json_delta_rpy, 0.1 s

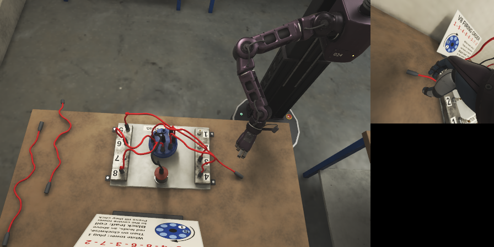R 498 -406 952, 8 3 -100, 85 -53 6, 33, tips 12 16 105, 20 62 105, 5 63 105, -8 33 55, -18 33 50. Base. Camera 927 -749 2069, -44 7 -90, -2 100 8

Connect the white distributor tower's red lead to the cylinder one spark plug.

{"arm": {"position": {"x": 18.1, "y": 0.0, "z": -11.4}, "rotation": {"roll": -0.7, "pitch": 0.4, "yaw": 1.8}, "grip": 0.41}}
